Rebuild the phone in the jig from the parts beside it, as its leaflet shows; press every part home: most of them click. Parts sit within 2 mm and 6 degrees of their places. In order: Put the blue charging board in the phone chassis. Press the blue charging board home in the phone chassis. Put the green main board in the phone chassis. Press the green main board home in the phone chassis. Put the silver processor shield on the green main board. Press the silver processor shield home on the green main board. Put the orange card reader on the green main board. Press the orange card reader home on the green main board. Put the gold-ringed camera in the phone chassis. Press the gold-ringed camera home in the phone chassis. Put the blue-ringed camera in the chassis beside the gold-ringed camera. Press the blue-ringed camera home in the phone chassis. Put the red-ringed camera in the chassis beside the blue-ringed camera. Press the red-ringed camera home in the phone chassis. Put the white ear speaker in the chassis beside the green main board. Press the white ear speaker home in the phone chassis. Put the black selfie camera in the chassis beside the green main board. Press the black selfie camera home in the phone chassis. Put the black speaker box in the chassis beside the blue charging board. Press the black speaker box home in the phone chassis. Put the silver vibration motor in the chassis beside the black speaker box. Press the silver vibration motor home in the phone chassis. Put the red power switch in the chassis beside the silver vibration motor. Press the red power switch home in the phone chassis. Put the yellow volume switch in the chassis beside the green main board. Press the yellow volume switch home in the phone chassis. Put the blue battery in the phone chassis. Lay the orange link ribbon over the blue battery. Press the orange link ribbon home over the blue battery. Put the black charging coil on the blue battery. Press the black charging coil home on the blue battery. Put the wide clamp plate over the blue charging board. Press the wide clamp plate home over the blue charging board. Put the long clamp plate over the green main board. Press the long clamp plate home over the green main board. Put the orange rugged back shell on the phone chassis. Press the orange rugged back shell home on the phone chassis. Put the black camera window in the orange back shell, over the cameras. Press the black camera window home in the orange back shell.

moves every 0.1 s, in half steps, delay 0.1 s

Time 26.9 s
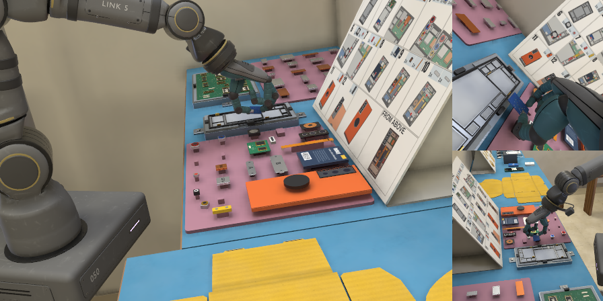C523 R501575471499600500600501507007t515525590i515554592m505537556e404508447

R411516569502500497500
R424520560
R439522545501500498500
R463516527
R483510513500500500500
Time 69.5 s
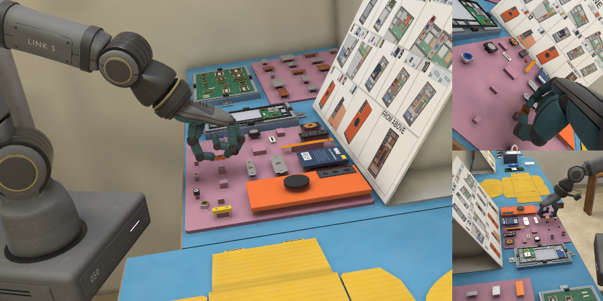C523 R487578433503600500600497506007t515525590i515551591m506537555e385510438

R550466594
R559482613
R564498621
R565508623
R565514623
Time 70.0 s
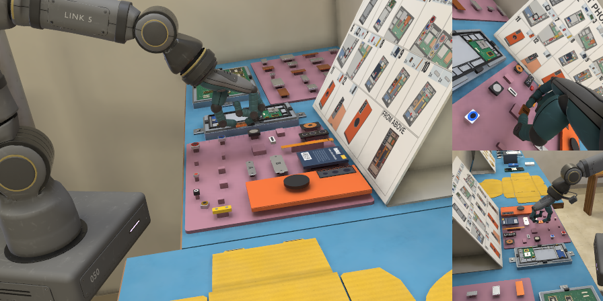C523 R497574453502600499600498506006t515525590i515551591m506537555e393509443

R563516622
R562518620
R553520605
R541522581
R525516549
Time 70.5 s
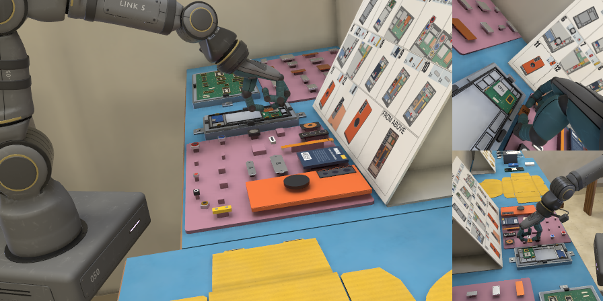C523 R510577477502600500600498506006t515525590i515551591m506537555e410509449

hold
hold
hold
hold
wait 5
R500502496508500502500
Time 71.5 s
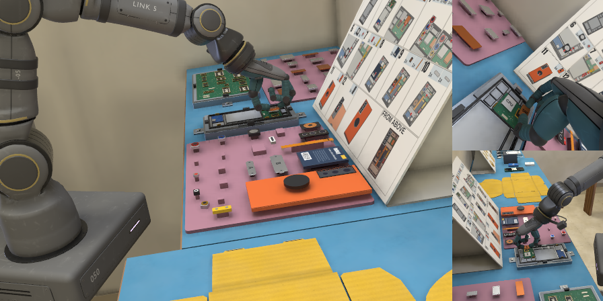C523 R512579481503600500600497506006t515525590i515551591m506537555e414510451

R502506497516502505500
R503510495525502505500
R502512497525504505500
R502510497519502504500
R501510498
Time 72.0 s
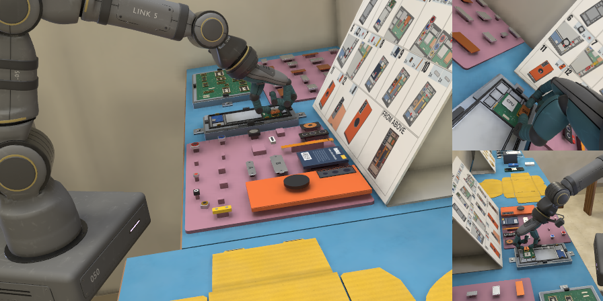C523 R513580481500599512600499505006t515525590i515551591m506537555e415510450

hold
Rt501502499
R499502497t500501500i500499500
Rt500499500i500501500
Ri500502500
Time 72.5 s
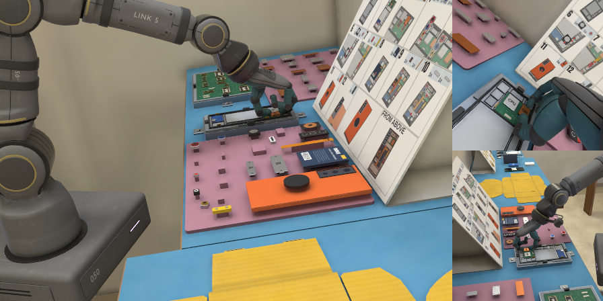C523 R513582481499599515600500505007t515525590i515551591m506537555e415510450

Rt500497500i500503500
Ri500502500
Rt500499500i500502500m500500501
Rm500500504
Rm500500505
Rm500500505
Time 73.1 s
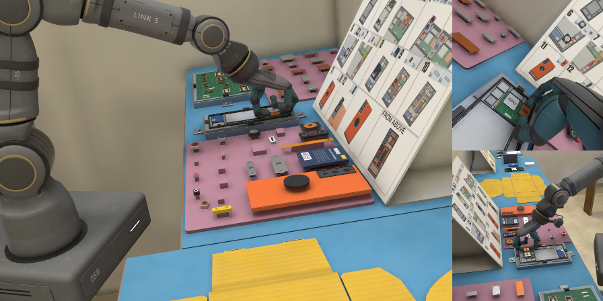C523 R513582481499599515600500505011t515523590i515555591m506537557e415510450

hold
Rm500500502
hold
R500496500498500499500
R500488500494502494500
R509486501486502487500
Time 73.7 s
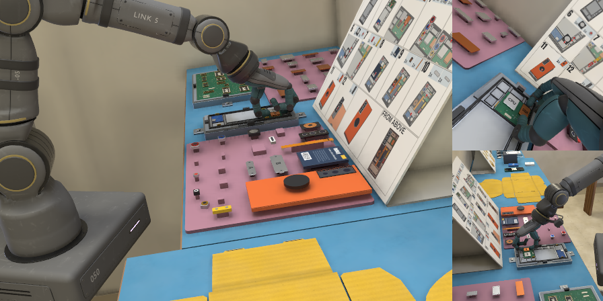C523 R513582481500599514600500505010t515523590i515555591m506537562e415510450

R522490501476502481500
R529496503474502480500
R524502502483500485500
R512506500
R503510499
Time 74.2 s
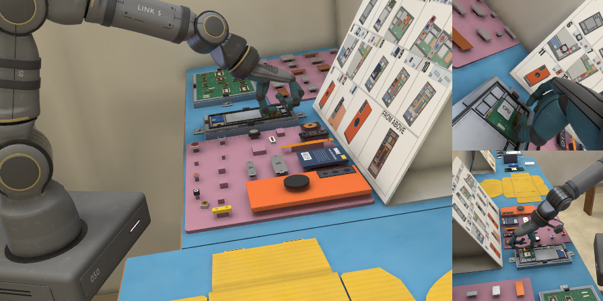C523 R517580481510599501599490504010t515523590i515555591m506537562e416511452

R497514498
R497516498t500500501
R497516498
hold
Rt500497503
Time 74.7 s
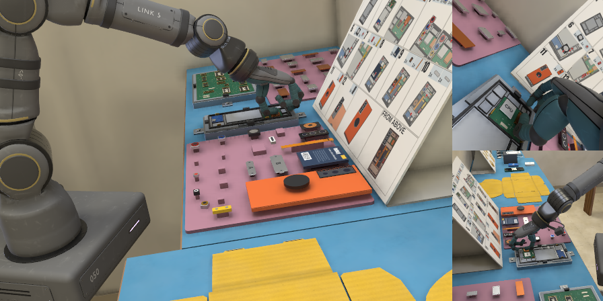C523 R516581481511599501599489505007t514526588i515555591m506537562e416511452

Rt500496504
hold
Rt500495505
R502510497t500494505
R506498497t500493505
R507482495500498500500t501498503i500498500
R501468482499486502500t500501501i500497499
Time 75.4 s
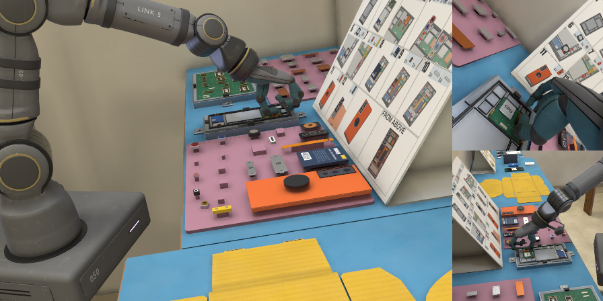C523 R517581482511599501599489505009t514525590i515555591m506537562e416511452

R489456463499470502500t501511495i502489495m500500498
R472454433501458503500t502521487i503482489m500500497
R459462407501452503500t500499500i499501501m500500501
R451476390501450503500t499493503i498508505
R447486384499450502500
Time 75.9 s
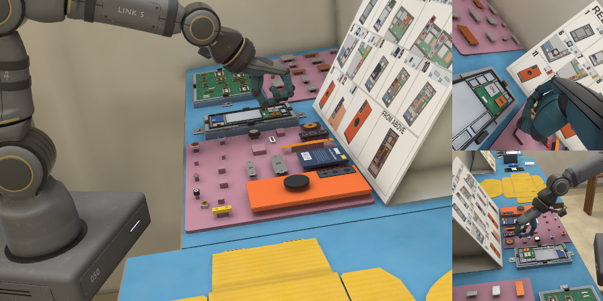C523 R512574470508600502596491527000t515533587i517546588m506537561e410509448

R447492384499450502500i499504502
R448496382501450503500t500498501
R447500381500450504500
R447504381500450504500
R444508382498450503500
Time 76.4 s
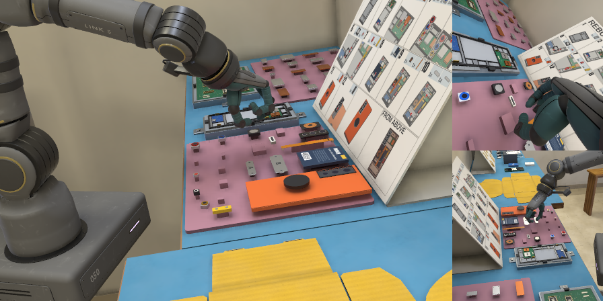C523 R501573447506600504581493559006t514526590i515552592m506537563e405508445

R445512380498450503500
R445514380498450503500
R445514380498450503500
R444516382497450505500
R445518384495452504500e566520467
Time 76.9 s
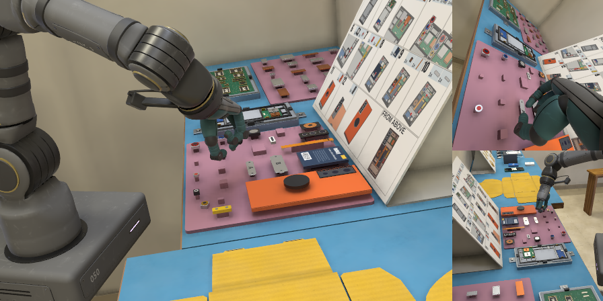C523 R489575423504600504555495583006t514526590i515552592m506537563e412510441

R453522398495452504500
R463524421496454502500
R475518451498466503500
hold
R496504491
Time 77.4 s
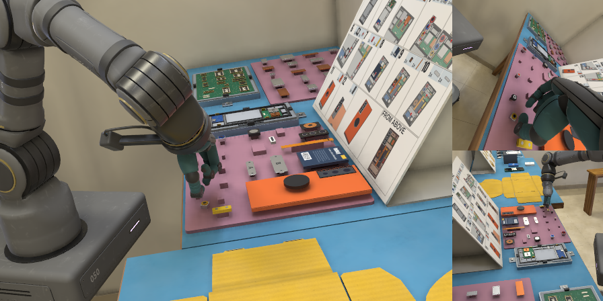C523 R481579406501600503528497596006t514526590i515552592m506537563e423514434

R499502497
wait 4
R502500501
hold
hold
R500514500
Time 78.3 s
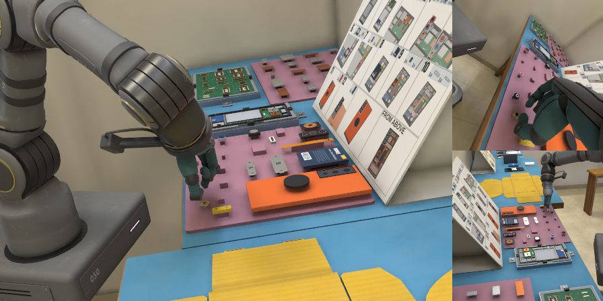C523 R480579406500600502527498596006t514526590i515552592m506537563e424514433

R500528500
R500532500
R500528500
R500518500
R500512500
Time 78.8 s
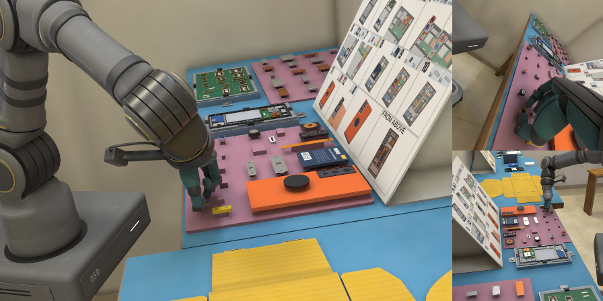C523 R480584406500600502527498596006t514526590i515552592m506537563e425515433

hold
hold
hold
Rt500505500i500495500
hold
Rt500505500i501495500
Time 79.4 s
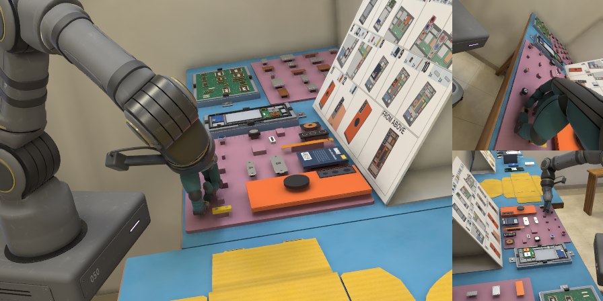C523 R480585406500600502527498596003t514528590i515551592m506537563e426515433

Rt500499500i500499500
Rt501501498i501497498m500500499
Rt501502498m500500497
Rt501504498i501496498
Rm500500497
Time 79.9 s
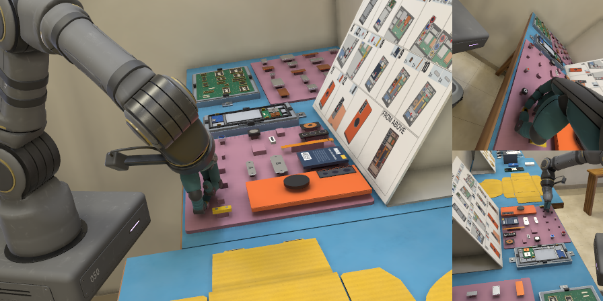C523 R480585406500600502527498596001t515529590i516548591m506537561e426515433

Rm500500497
Rt500503499
Rm500500497
hold
hold
R501494498
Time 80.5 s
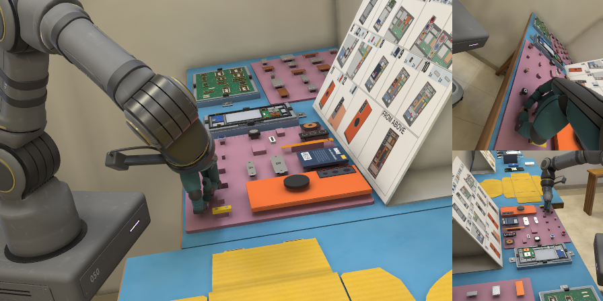C523 R480585406500600502527498596001t515529590i516548592m506537556e426515433

R500488500
R500480500
R499474502500502500500
R504464516500514500500
R511456537500530500500
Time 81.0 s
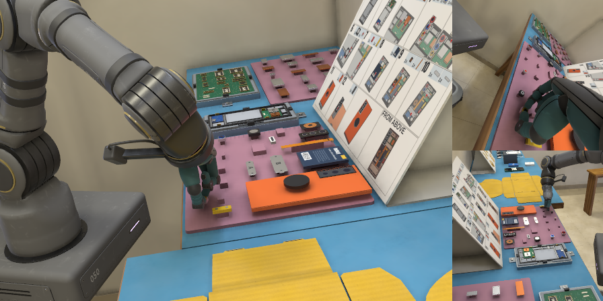C523 R480582406501600502527498596001t515529590i516548592m506537556e425514433

R522452573500540500500
R530456603500546500500
R537466623500548500500
R539476632501548498500
R538486633501548498500
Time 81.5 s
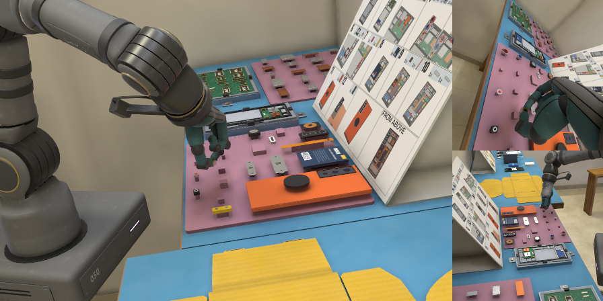C523 R485574421501600501551498586001t515529590i516548592m506537556e412510440

R538492633501548498500
R538498633501548498500
R540504634503548499500
R540508634501548498500
R540512634500548500500
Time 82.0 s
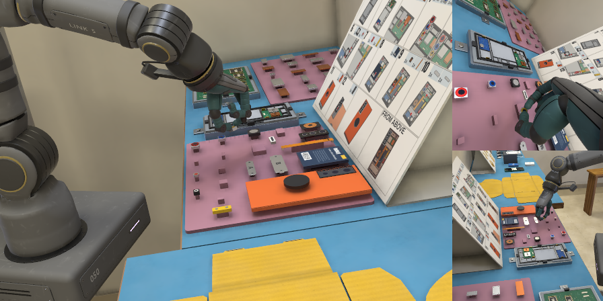C523 R494572448501600501577498564001t515529590i516548592m506537556e400508445

R540512634500548500500
R540514634501548498500
R540516634501548498500
R539516632501548498500
R535520615501546498500
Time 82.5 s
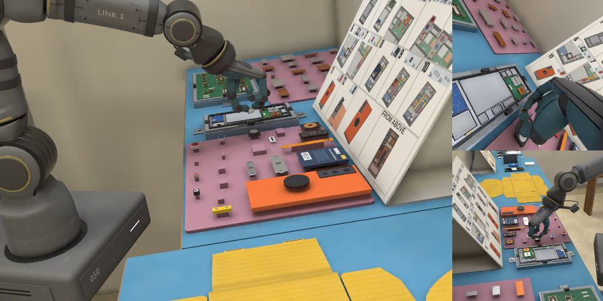C523 R502575476501600500594499534001t515529590i516548592m506537556e404508448

R528520591502546497500
R519514555500534496500t501504499m500500499
hold
hold
hold
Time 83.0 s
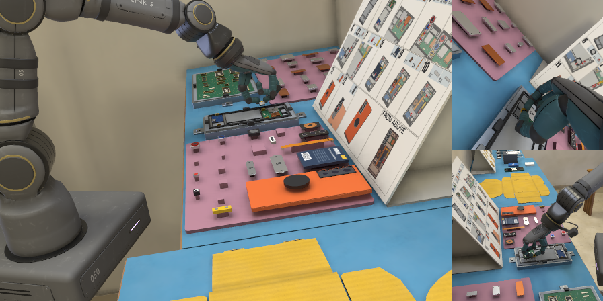C523 R507579493502600500600498507000t515529590i516548592m506537555e414510452

R501500498
hold
hold
R500502496515500502500
R500504496529500503500
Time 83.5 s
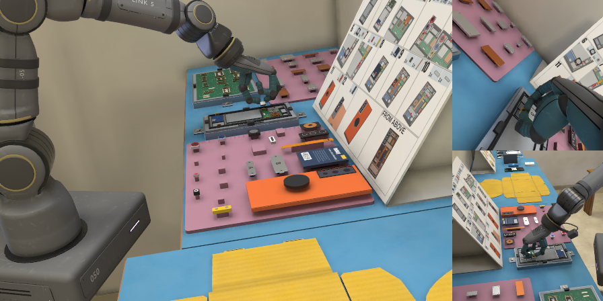C523 R508579493502600500600498506000t515529591i516548592m506537555e415510452

R502506492539502504500
R503504495542502504500
R504504493542502504500
R501504494542502504500
R502506492544502505500
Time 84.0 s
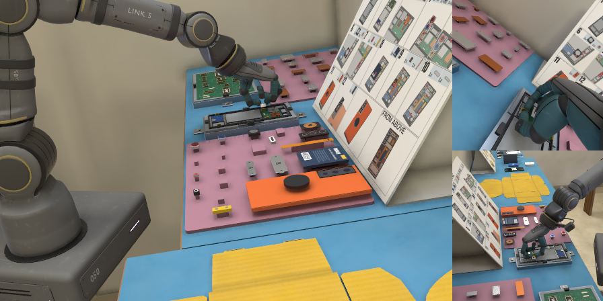C523 R508580493500597524600498505000t515530591i516548592m506537555e413510450

R503508495542502504500
R503506495531502502500
R504506498
R501506498
Ri500498499
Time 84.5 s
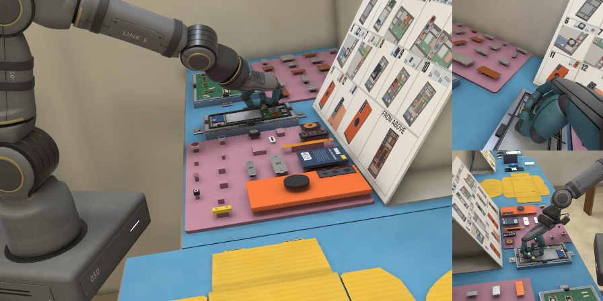C523 R508581493499588547600499504000t515530591i516547591m506537555e413509448

Rt500501499i500499500
Rt500499500i500501500
Ri500502501
Rt500498500i500503501
Rt500498500i500504501
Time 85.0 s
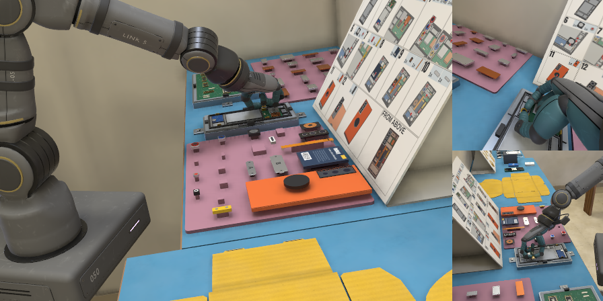C523 R508581493499588547600499504001t515529591i516547590m506537555e413510448

Rt500498500i499504501
Rt500499500i499504501
Ri499504502
Rm500500502
Ri500501500m500500505
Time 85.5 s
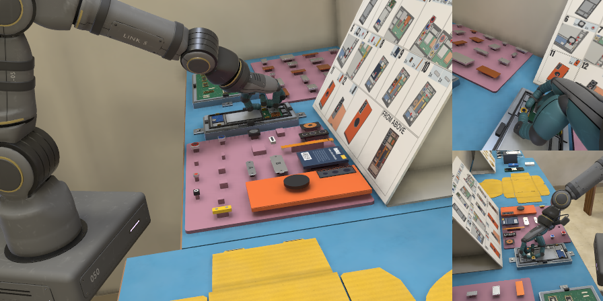C523 R508582493499588547600499504005t515527591i515552591m506537555e414510448

hold
Rm500500505
hold
Rt499500500
R500496500492500498500
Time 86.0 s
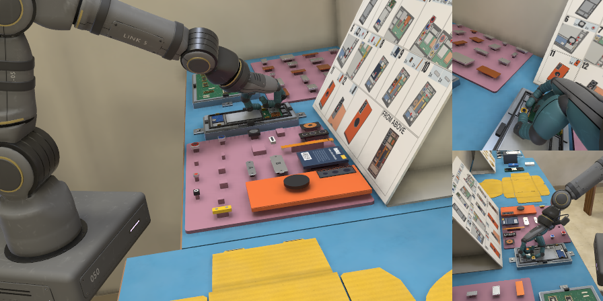C523 R508582493499588547600499504005t515526591i515552591m506537561e414510448

R499488502479500492500
R501482503467502490500m499500501
R505486503461504487500
R511490504460504486500
R514494504460504486500
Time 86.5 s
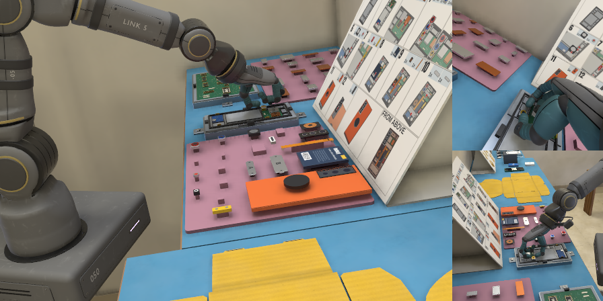C523 R508580493504595531600495503005t514526591i515553591m505537562e412509449

R514496504458504485500
R515498502458504485500
R513500501464504486500
R509502501
R504508498
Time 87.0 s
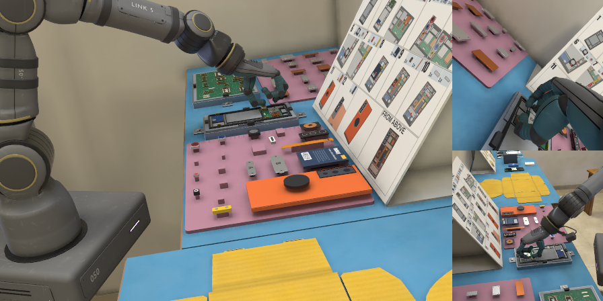C523 R511580493513599503599487504005t514526591i515553591m505537562e414510452

R499514497
R497520498
R497524498t501500501
R498524496
hold
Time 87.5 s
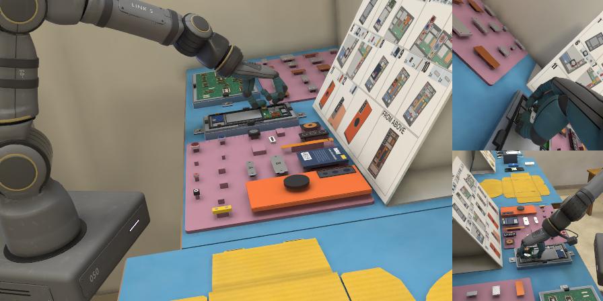C523 R511581494515599501599485504003t514529587i515553591m505537562e415510453

Rt501496504
Rt501495505
Rt501494506
hold
R504514498t501493507
R508500498t502492508
R513482498499502502500t501489509i499501500
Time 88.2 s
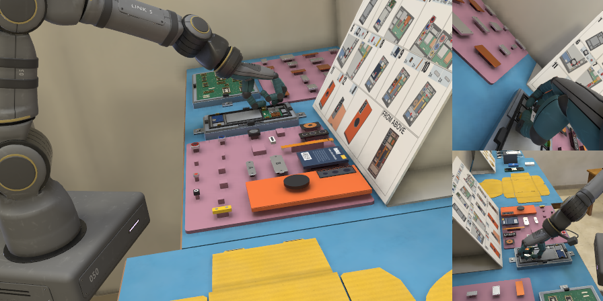C523 R510581493515599501599485504002t514530587i515553591m505537562e415510453

R507466495499516502500t501488508
R497456489499530502500t501490505
R484458479501542503500t500497500
R476470470501546503500t500504496
R471486462501548503500t499506495
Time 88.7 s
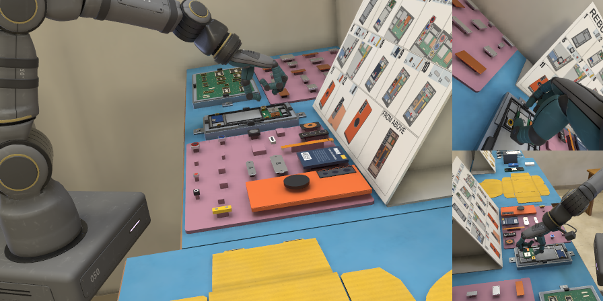C523 R510575492513599498598487487014t515519595i515553591m505537562e414510453

R470494460501550503500
R470498460501550505500t499503498
R470498460501550505500
R469500461501548505500t500501500
R468500460501548503500
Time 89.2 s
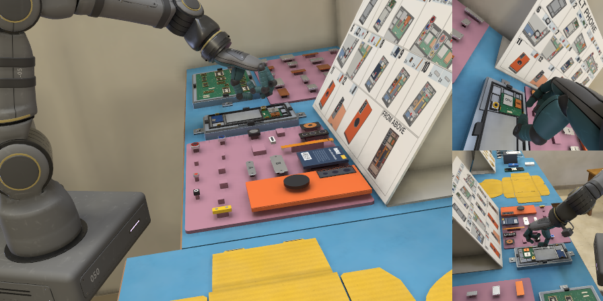C523 R504573484509599496588490454008t514525590i515554591m505537562e412510453

R468500460501548503500
R469500459501550503500
R470500460502550504500
R470500460502550504500
R470500460502548504500
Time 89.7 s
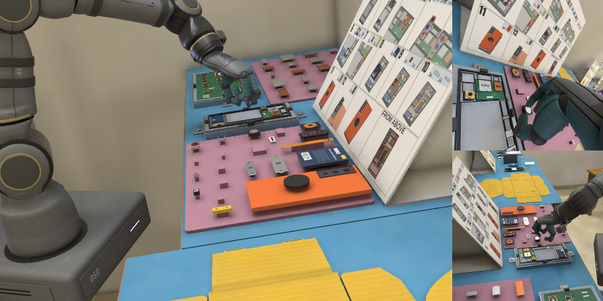C523 R497573476506600495567492426007t514525591i515554591m505537562e411509453

R469500459502548504500
R470498460502548504500
R468500460503550502500
R469504461503550502500
R469512461503550502500
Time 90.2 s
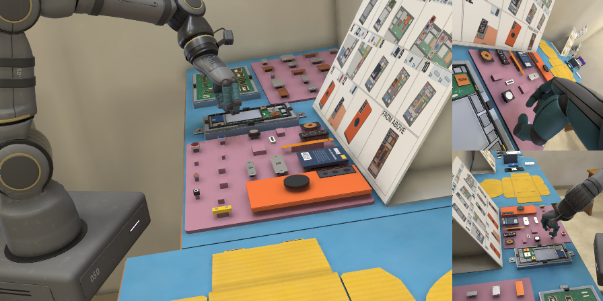C523 R490573468502600496538495408007t514525591i515554591m505537562e412510453

R474518464503548502500
R479522472503546502500
R488516481502532501500
hold
R499502497500506500500
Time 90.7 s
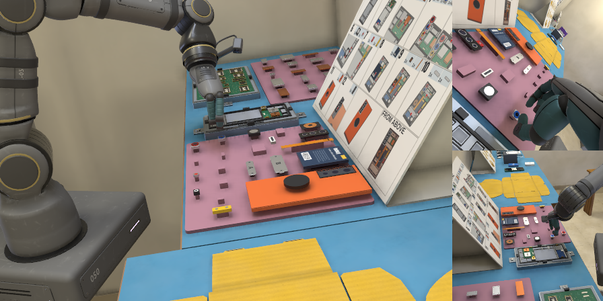C523 R485577462501600497508497400007t514525591i515554591m505537562e414510453

hold
R501500498
hold
hold
hold
R499500497
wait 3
R501512498502502501500
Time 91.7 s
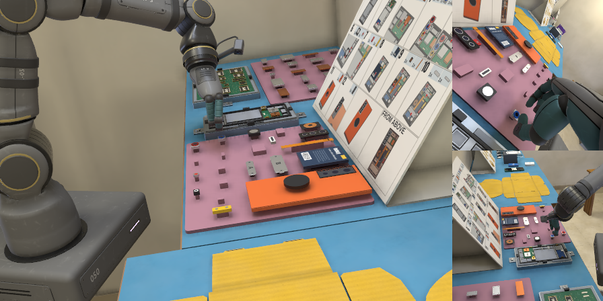C523 R485577462501600497507497400007t514525591i515554591m505537562e414510453

R501526498
R502532497
R502528497500502500500
R499518497
R499512497
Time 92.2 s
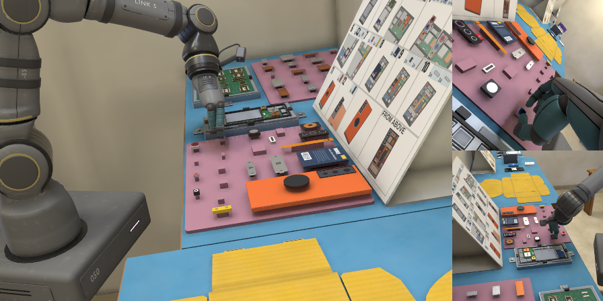C523 R485581462500600498506498400007t514525591i515554591m505537562e416510453

hold
R501502498
hold
Rt500504500i500495500
hold
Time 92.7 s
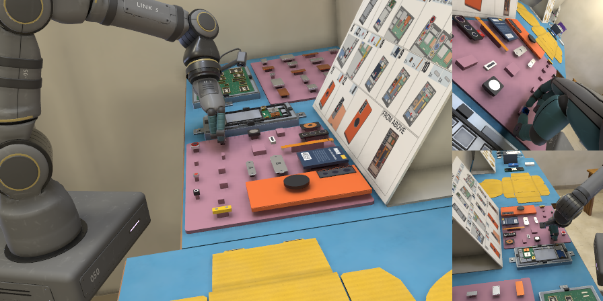C523 R485583462500600498505498400007t514525591i515553591m505537562e416511453

hold
Rt500498500i500499500
Rt500500498i500498498m500500499
Rt501501498i501497498m501500497
Rt501503498i501496498
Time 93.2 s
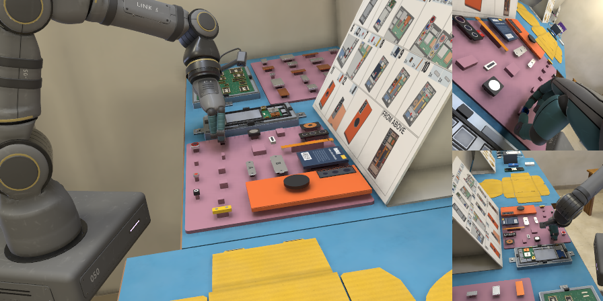C523 R485583462500600498505498400004t514527590i515550591m505536562e416511453

Rm500500497
Rm500500497
Ri500497499
Rm500500497
Rt500503499
